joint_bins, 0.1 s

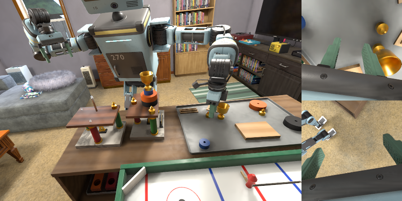R joints 98 61 -36 128 109 -111 8, 361 -266 1140, 12 23 -97, 88 -47 0, 110. L joints 106 79 -95 92 88 -78 84, 443 538 887, 0 0 -100, -95 32 0, 41. Torso joints 439. Base. Camera 1020 423 1301, -82 -25 -52, -23 97 -10

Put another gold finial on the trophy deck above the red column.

128 128 128 128 128 128 128 255 126 133 128 134 126 130 143 94 128 128 128 128
